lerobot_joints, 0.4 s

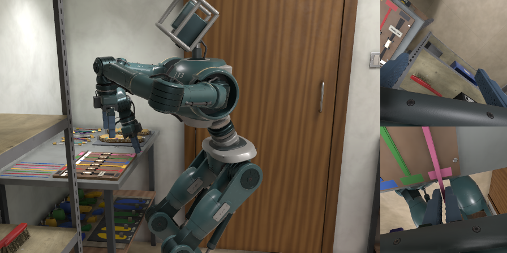R joints 99 53 -125 137 -90 62 -76, 237 -168 38, -25 13 -96, -45 -89 -1, 7. L joints 101 44 -84 113 -77 100 -110, 401 162 231, 0 0 -100, 0 100 0, 110. Torso joints 266. Base. Camera 582 1465 582, -33 -91 -26, -94 34 0
{"right_j1.pos": 99.2, "right_j2.pos": 53.4, "right_j3.pos": -124.7, "right_j4.pos": 136.9, "right_j5.pos": -89.6, "right_j6.pos": 62.0, "right_j7.pos": -75.8, "right_grip.pos": 7, "left_j1.pos": 100.9, "left_j2.pos": 44.4, "left_j3.pos": -83.6, "left_j4.pos": 112.6, "left_j5.pos": -77.3, "left_j6.pos": 99.8, "left_j7.pos": -110.2, "left_grip.pos": 100, "t1.pos": 265.9, "forward.pos": 0.0, "left.pos": 0.0, "turn_left.pos": 0.0}

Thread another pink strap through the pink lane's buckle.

{"right_j1.pos": 99.6, "right_j2.pos": 53.0, "right_j3.pos": -125.6, "right_j4.pos": 137.2, "right_j5.pos": -102.1, "right_j6.pos": 64.8, "right_j7.pos": -69.5, "right_grip.pos": 7, "left_j1.pos": 100.9, "left_j2.pos": 44.4, "left_j3.pos": -83.6, "left_j4.pos": 112.6, "left_j5.pos": -77.3, "left_j6.pos": 99.8, "left_j7.pos": -110.2, "left_grip.pos": 100, "t1.pos": 265.9, "forward.pos": 0.1, "left.pos": 0.1, "turn_left.pos": 0.0}
